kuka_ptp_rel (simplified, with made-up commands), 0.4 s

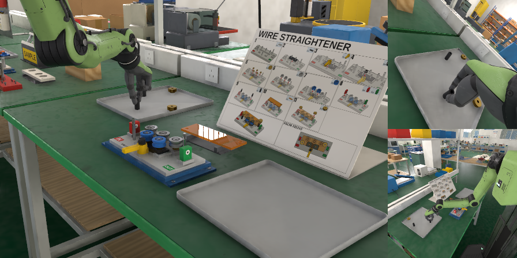R joints 12 6 76 -52 10, 559 -220 39, 0 0 -100, 99 -17 0, 3, tips 15 33 124, 16 58 125, 7 44 68, -10 40 60. Torso joints 851. Base. Camera -647 -693 423, 91 22 -35, 24 -97 1

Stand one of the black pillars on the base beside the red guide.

PTP_REL {A1 -6.58, A2 2.26, A3 15.53, A4 -9.04, A5 3.08}
GRIP(0.2)
SET_middle({middle_x 0.1, middle_y 0.1, middle_z -3.2})
SET_ring({ring_x 0.0, ring_y 1.2, ring_z -2.8})
